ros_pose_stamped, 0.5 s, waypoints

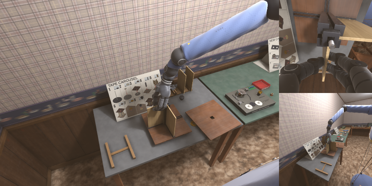R 708 199 235, -13 36 -92, -97 -22 5, 0, tips 0 -12 176, 15 10 178, -15 9 178. Base. Camera 30 354 1017, 73 -6 -68, -16 -98 -8
pose: {position: {x: 0.7078, y: 0.1993, z: 0.2353}, orientation: {x: -0.764, y: 0.615, z: 0.168, w: 0.100}}
gripper: {position: 0.0000}
thumb: {thumb_x: 0.0000, thumb_y: -0.0125, thumb_z: 0.1756}
index: {index_x: 0.0152, index_y: 0.0097, index_z: 0.1779}
middle: {middle_x: -0.0152, middle_y: 0.0091, middle_z: 0.1780}
base: {forward: 0.0000, left: 0.0000, turn_left: 0.000}

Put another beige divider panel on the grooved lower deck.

pose: {position: {x: 0.7081, y: 0.1978, z: 0.2286}, orientation: {x: -0.765, y: 0.616, z: 0.161, w: 0.096}}
thumb: {thumb_x: 0.0000, thumb_y: 0.0151, thumb_z: 0.1605}
index: {index_x: 0.0152, index_y: -0.0126, index_z: 0.1669}
middle: {middle_x: -0.0152, middle_y: -0.0130, middle_z: 0.1664}
